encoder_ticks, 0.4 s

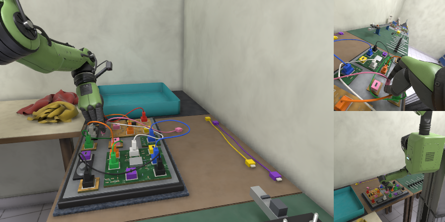R joints -21 22 102 -112 165, 186 -374 99, 9 -19 -98, -93 -37 -1, 7, tips 14 32 124, 15 62 125, 7 45 62, -10 43 55. Torso joints 906. Base. Camera -404 -667 359, 94 15 -32, 15 -99 -1
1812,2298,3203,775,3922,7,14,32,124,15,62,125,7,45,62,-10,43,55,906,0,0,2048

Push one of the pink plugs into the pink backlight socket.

1828,2306,3172,782,3915,0,15,41,122,17,53,122,7,44,63,-10,43,56,906,0,0,2048
